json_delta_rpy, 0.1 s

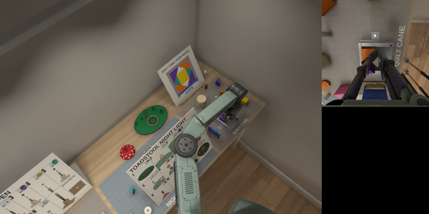R 388 -631 56, 0 0 -100, -98 18 0, 23. Base. Camera 288 -38 1119, 37 -36 -86, -81 -58 -11

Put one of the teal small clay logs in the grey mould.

{"arm": {"position": {"x": 0.1, "y": 0.0, "z": 5.9}}}
